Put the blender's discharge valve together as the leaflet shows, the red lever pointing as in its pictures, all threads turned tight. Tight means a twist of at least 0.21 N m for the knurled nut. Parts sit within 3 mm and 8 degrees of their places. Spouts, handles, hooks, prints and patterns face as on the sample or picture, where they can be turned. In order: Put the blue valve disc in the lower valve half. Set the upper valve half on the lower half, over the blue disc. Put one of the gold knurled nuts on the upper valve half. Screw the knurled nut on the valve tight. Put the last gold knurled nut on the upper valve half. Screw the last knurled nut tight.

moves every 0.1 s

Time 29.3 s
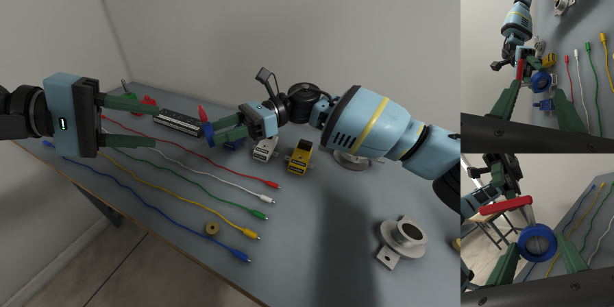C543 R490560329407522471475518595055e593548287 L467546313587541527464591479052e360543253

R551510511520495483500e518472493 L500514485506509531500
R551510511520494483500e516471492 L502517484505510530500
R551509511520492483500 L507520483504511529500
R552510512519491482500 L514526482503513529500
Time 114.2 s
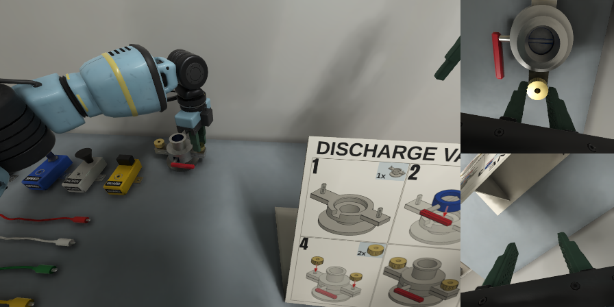C543 R595528323500600500413500549060e620508258 L475588351500600499540500592029e419534298

L497500502502556500500
L498500502502556500500e499500500
L498500502502555500500
L498500502502555500500
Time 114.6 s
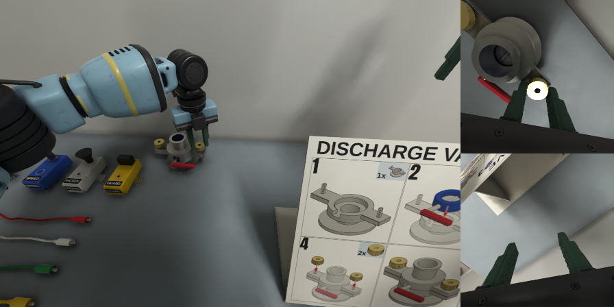C543 R595528323500600500413500549060e620508258 L475587351500600500594500534029e419534299

L498500502501556500500e498501499
L499501502501551500500
L499501502501543499500
L499500501501530499500
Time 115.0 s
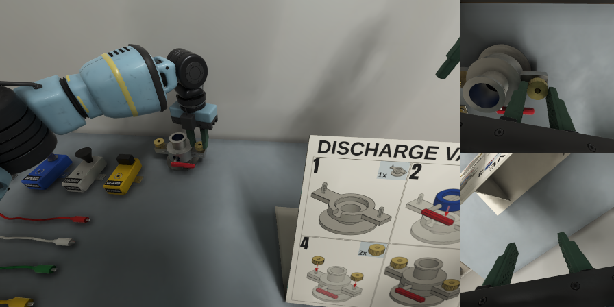C543 R595527323500600500413500549060e620508258 L474587351500600500594500466029e419535299

hold
L500500501500503500500
hold
hold
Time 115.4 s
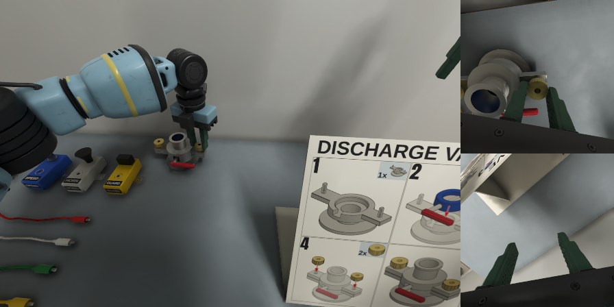C543 R595527323500600500413500549060e620507258 L474587351500600500591500459029e419535299

L500500501501500500510
L500500501501500500508e500496500
hold
L500500500
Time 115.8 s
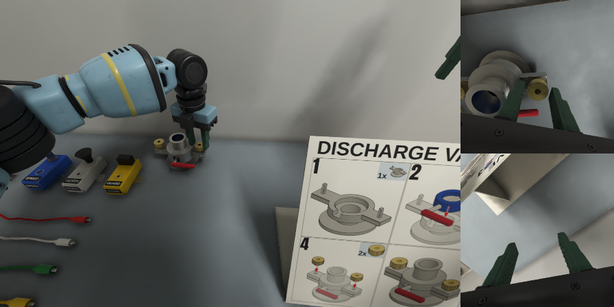C543 R595528323500600500413500549060e620508258 L474587352500600501591500459037e419534298

L500501500499492500500
L500500500499478500500
L500500500500464500500
L500500500500452500500e497497498
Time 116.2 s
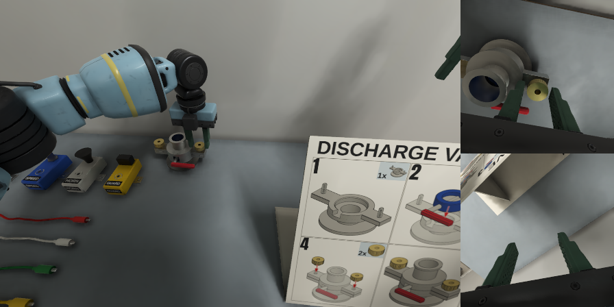C543 R595528323500600500413500549060e620508258 L474588352500600500600500497037e419535298

L500500500499446500500
L500499500499445500500
L500500500500445500500e500496500
L500500500500444500500
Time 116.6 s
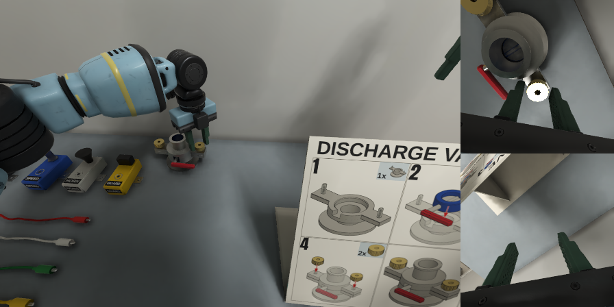C543 R595528323500600500413500549060e620508258 L474587352500600501571500570037e419534298

L500500500499444500500
L500500500499444500500e501498500
L500500500499444500500
L500500500500444500500
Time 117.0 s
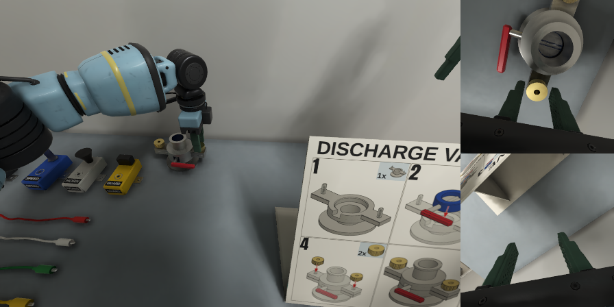C543 R595528323500600500413500549060e620508258 L474588352500600500496500600037e419533298

L500500500499445500500e500496499
L500500500499445500500
L500499500499444500500
L500500500500444500500e500497500
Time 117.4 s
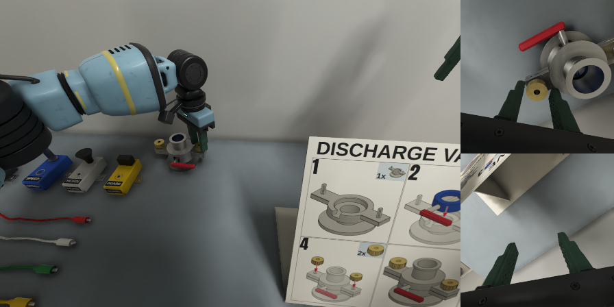C543 R595528323500600500413500549060e620508258 L474588352500600500425500566037e419532298

L500500500500445500500
L500500500499445500500
L500500500499444500500e502495500
L500500500499444500500
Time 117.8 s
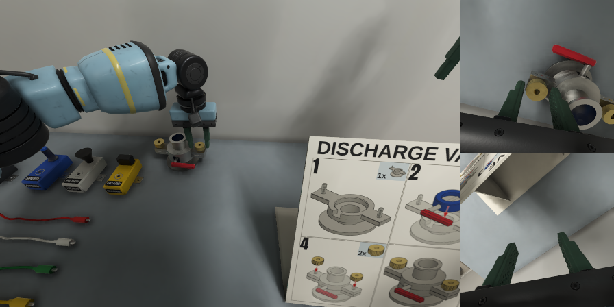C543 R595528323500600500413500549060e620508258 L474588352499600500401499490037e420531298

L500499500500444500500
L500500499499444500500
L500500500499445500500e500496500
L500500500500445500500
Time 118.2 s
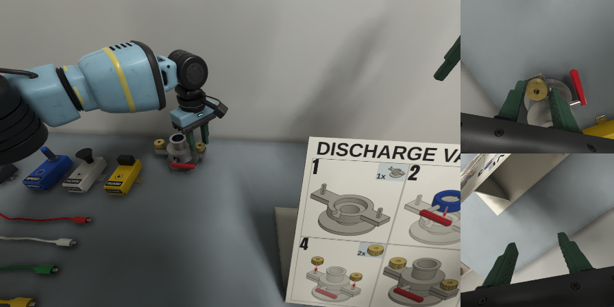C543 R595528323500600500413500549060e620508258 L474588352500600500440499420037e420530298

L500500500500449500500
L500501500500456500500e501496499
L500500500500470500500
L500499500500486500500
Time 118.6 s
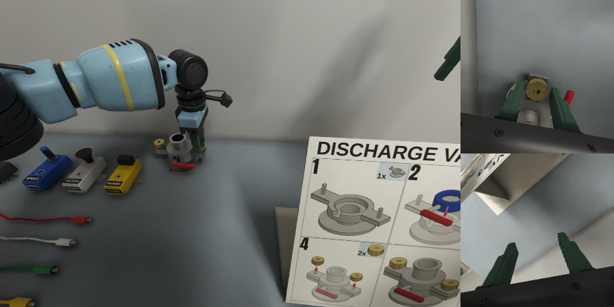C543 R595528323500600500413500549060e620508258 L474588352500600500490500400037e420528298

hold
hold
L500500500500501500482
hold
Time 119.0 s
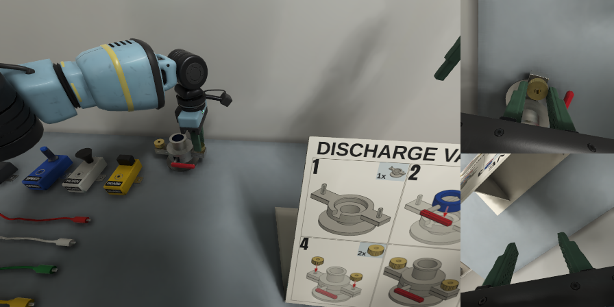C543 R595528323500600500413500549060e620508258 L474587352500600500491500400029e420528298

hold
hold
L500500500500508500500
L500500500500522500500
L500500500500536500500
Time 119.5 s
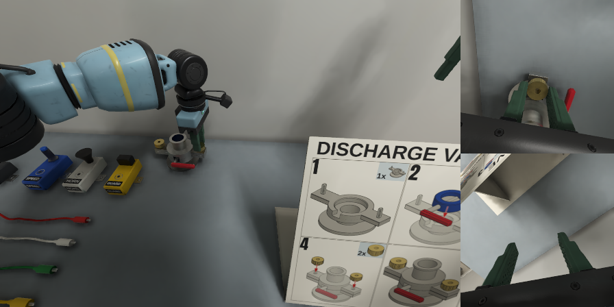C543 R595528323500600500413500549060e620508258 L474587352500600500476500403029e420528298

L500500500500547500500e501502500
L500500500501553500500
L500500499501555500500
L500500499501556500500e499502501
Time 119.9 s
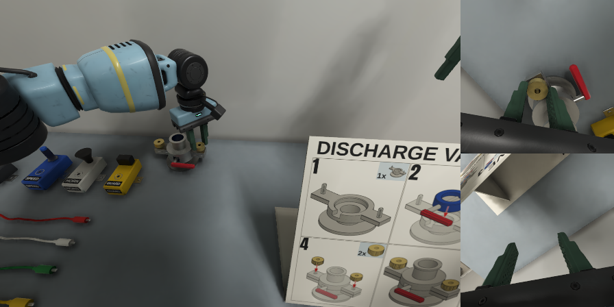C543 R595528323500600500413500549060e620508258 L474587352499600500417500444029e420530298

L500500499500556499500
L499500500500555500500
L499500500500556500500e498502499
L499500500501556500500
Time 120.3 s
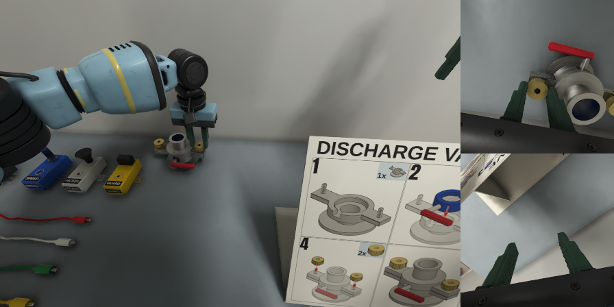C543 R595528323500600500413500549060e620508258 L474587352499600500403499523029e420531298

L499500500501556500500
L499500500500555500500e498502499
L499500500500556500500
L499500500501556500500
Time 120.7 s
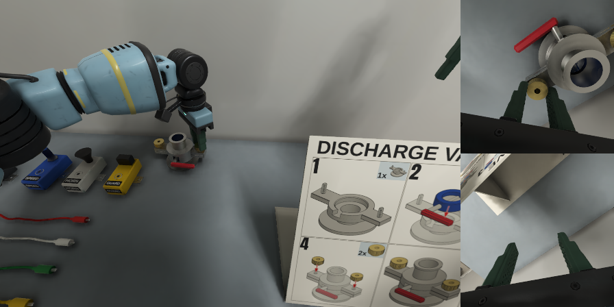C543 R595528323500600500413500549060e619508258 L475587351500600500451500587029e419532298

L499500500501556500500e499500500
L498500500501555500500
L498500501501555501500
L498500501501556501500e500503500
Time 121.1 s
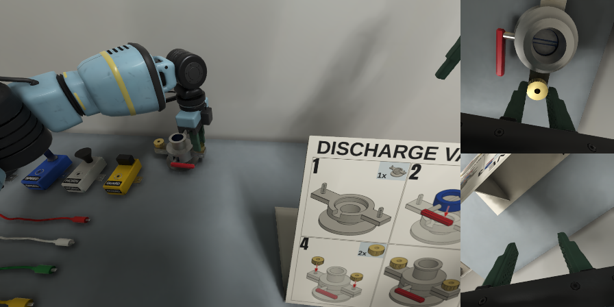C543 R595528323500600500413500549060e619508258 L475587351500600500530500595029e419533298

L499500501501556500500
L499500501502556500500e499500500
L499500501502556500500
L499500501502556500500
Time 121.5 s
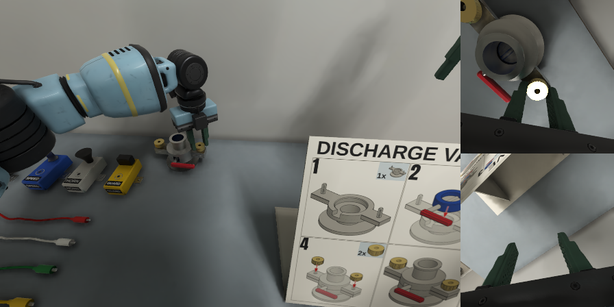C543 R595528323500600500413500549060e620508258 L475588351500600500590500543029e419534298

L499500501501555499500e497501499
L499500501501551499500
L499500501501543500500
L499500501501530500500
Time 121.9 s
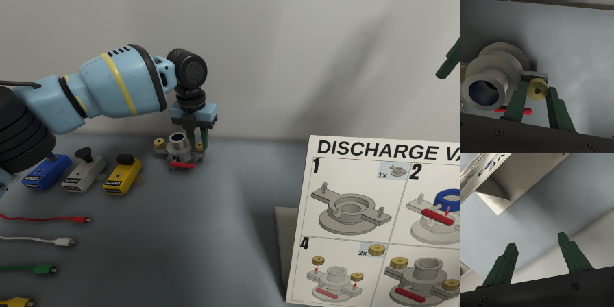C543 R595527323500600500413500549060e619507258 L474587351500600500596500471029e419535298

L499500501500514500500
hold
hold
L499500501501500500510
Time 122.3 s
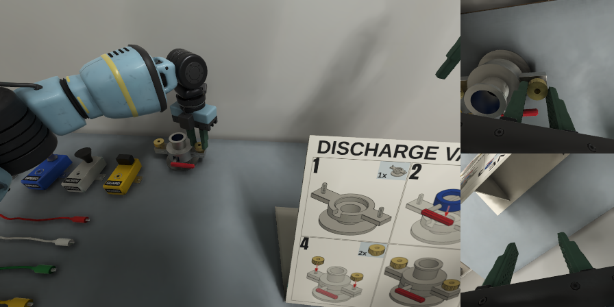C543 R595527323500600500413500549060e619507258 L474587351500600500591500459029e419535299

L499500501501499500508
L499500501500499500500
L501500500
L501500500500498500500
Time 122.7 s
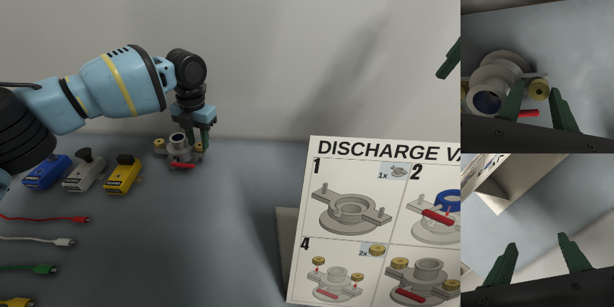C543 R595527323500600500413500549060e620507258 L474587351500600500591500459037e419535298

L501500500500485500500e501496500
L500500500500471500500
L500500500500458500500
L500501500499449500500e499499499
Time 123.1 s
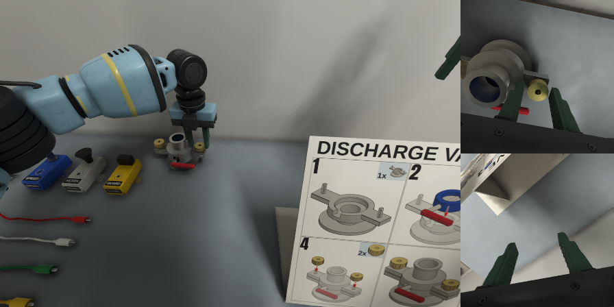C543 R595528323500600500413500549060e620508258 L474588352500600500600500496037e419535298

L500500500499445500500
L500499500500444500500
L500500500500444500500e500497500
L500500500499444500500
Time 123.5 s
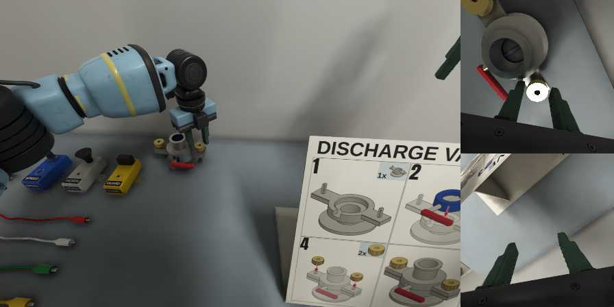C543 R595528323500600500413500549060e620508258 L474588352500600501571500570037e419534298

L501500500499444500500
L500501499499445500500e499497499
L500500500499445500500
L500499500500444500500
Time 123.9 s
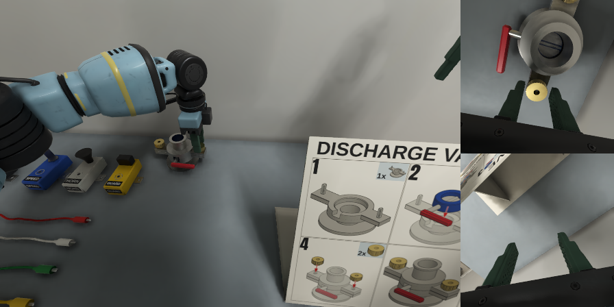C543 R595528323500600500413500549060e620508258 L474588352500600500497500600037e419533298

L500500500499444500500e501497500
L500500500499444500500
L500500500499444500500
L500500500500444500500e500497500
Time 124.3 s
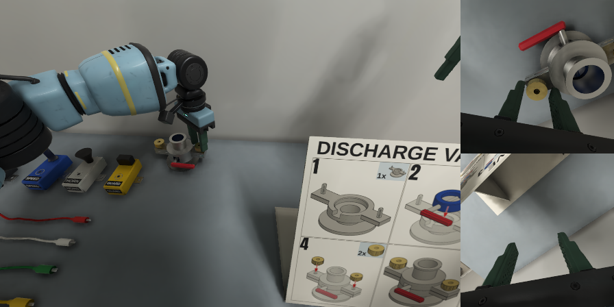C543 R595528323500600500413500549060e620508258 L474588352500600500425500566037e419532298

L499500500500444500500
L500500500499445500500e500496499
L500500500499445500500
L500500500499444500500e500495499
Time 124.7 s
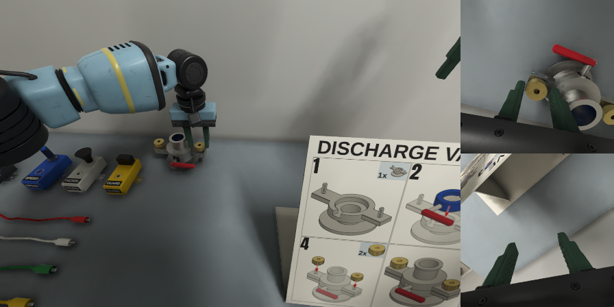C543 R595527323500600500413500549060e620508258 L474587352500600500401500490037e419530298

L500500500500444500500
L500500500500444500500
L501500500499444500500e501497500
L500500500499446500500
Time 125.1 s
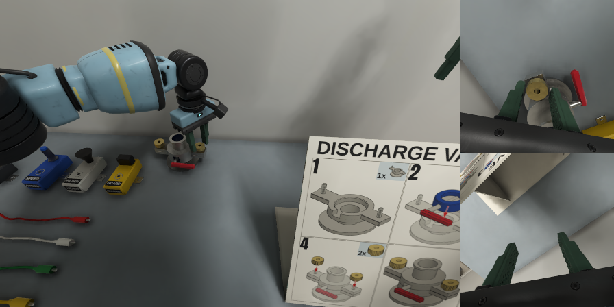C543 R595528323500600500413500549060e620508258 L474588352500600500440500420037e420530298

L500500500500453500500
Re499500500 L500501500500462500500e500496499
L500500500500478500500
hold
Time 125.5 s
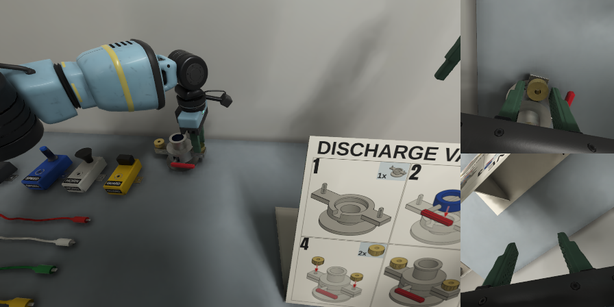C543 R595528323500600500413500549060e620507258 L474588352500600500491500400037e420528298

hold
L500500500500500500482
hold
hold
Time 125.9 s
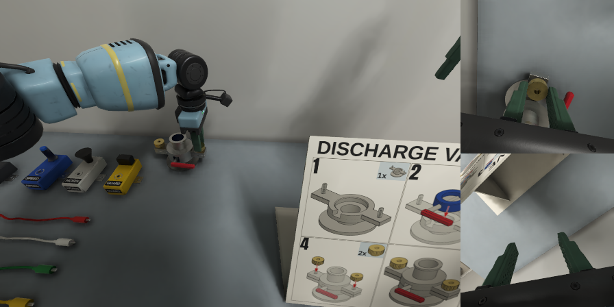C543 R595528323500600500413500549060e620507258 L474588351500600500492500400028e420528298

hold
L500500500500503500500
L500500500500515500500
L500500500500529500500
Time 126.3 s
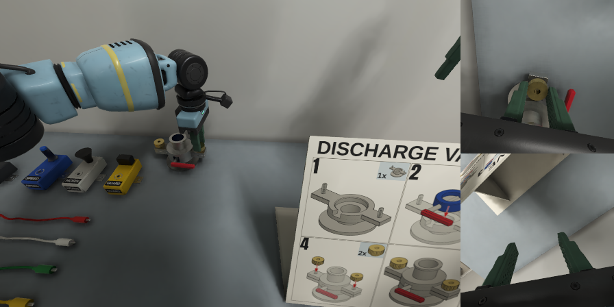C543 R595528323500600500413500549060e620507258 L474588351500600500477500403028e420528298

L500500500500542500500
L500500500500551500500e499503500
L500500500501555500500
L500500500501556500500e499500500
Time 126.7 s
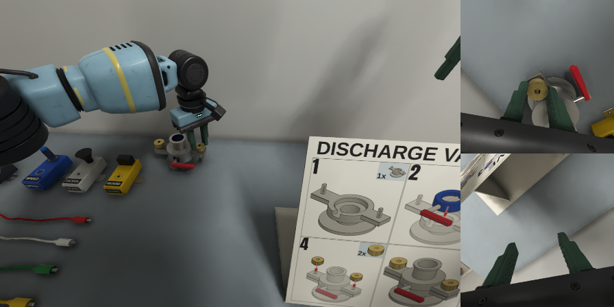C543 R595528323500600500413500549060e620507258 L474588352499600500417499444028e420530298

L500500500500555499500
L499500500500555499500
L499500500501556500500e499503501
L499500500501556500500
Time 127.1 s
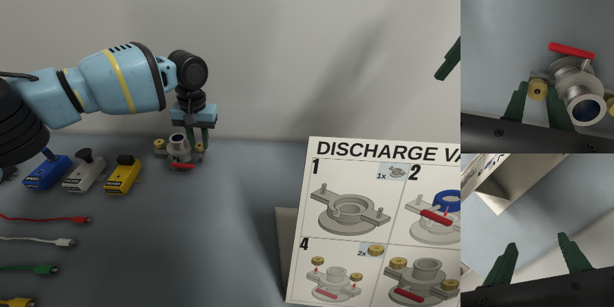C543 R595528323500600500413500549060e620507258 L474588352500600500403500523028e419531298

L499500500500556500500
L499500500500556500500e498502499
L499500500501556500500
L499500500501556500500
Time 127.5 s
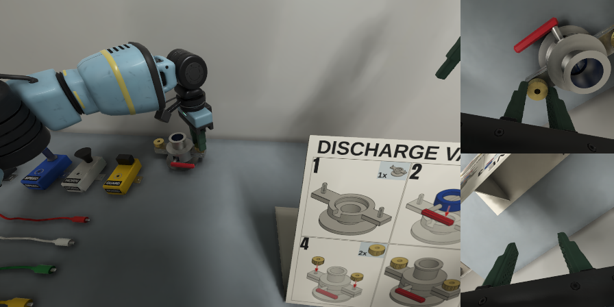C543 R595527323500600500413500549060e619507258 L475587351500600500450500587028e419532298

L499500500501555500500e499502500
L499500500501555501500
L499500500501556501500e501500500
L499500501501556500500
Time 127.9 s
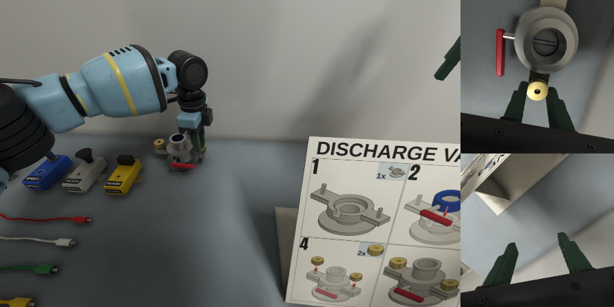C543 R595528323500600500413500549060e620508258 L475588351500600500530500596028e419534298

L499500501501556500500
L499500501502555500500e498501500
L499500501502549500500
L499500501501542499500
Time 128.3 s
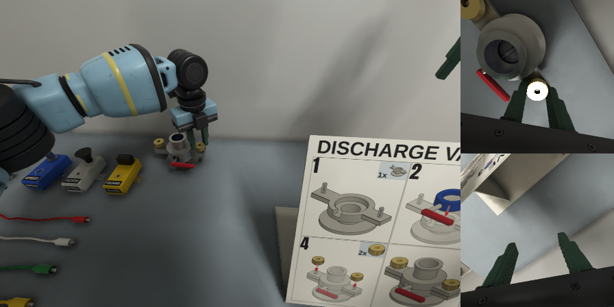C543 R595527323500600500413500549060e619507258 L474587351500600500587500549028e419534298

L499500501501535499500e497500499
L499500501501529500500
L499500501501523500500
L499500501500518500500
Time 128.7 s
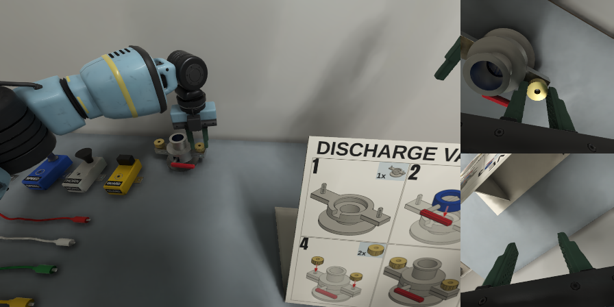C543 R595528323500600500413500549060e620507258 L474588351500600500599500512028e419535299

L499500501500515500500
L499500501501513500500
L500500501501509500500
hold
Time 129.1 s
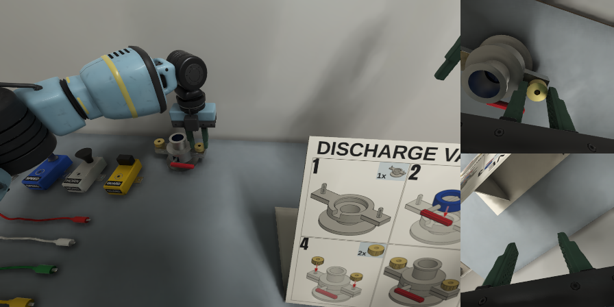C543 R595528323500600500413500549060e620507258 L474588352500600500600500498029e419535299

L500500500
hold
L500500500500501500511
hold
hold
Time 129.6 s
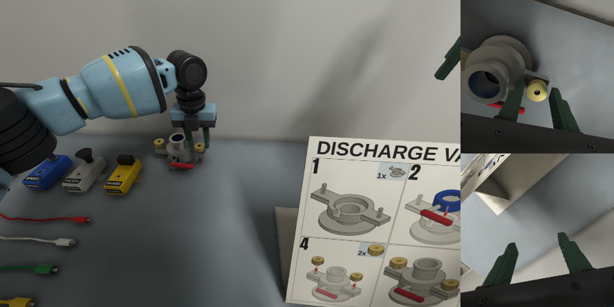C543 R595528323500600500413500549060e620507258 L474588352500600500600500497040e419535298

L500500500500500500500
L500499500
L500495500
L499489500
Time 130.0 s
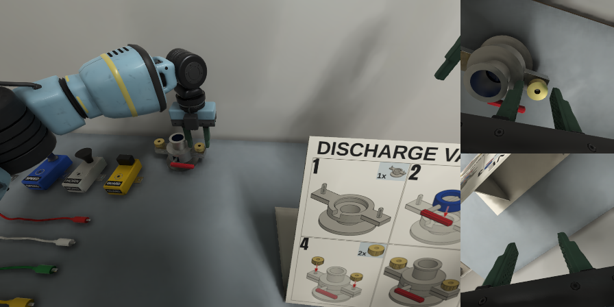C543 R595528323500600500413500549060e620507258 L474587352500600500600500497040e419535298

L497480499
L494472499e497484498
L486467498e491480495
L477466497500500500520
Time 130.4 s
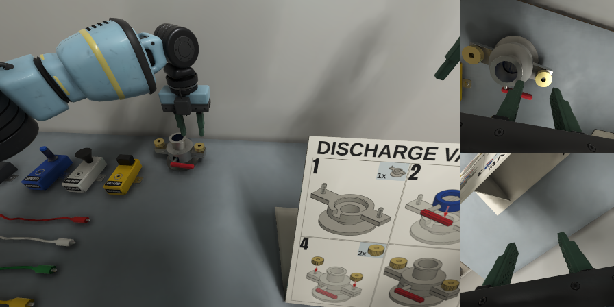C543 R595528323500600500413500549060e619507258 L470574351500600500600500497040e417529297

L466471496
L458479495
L457489495
L462495495e472496488
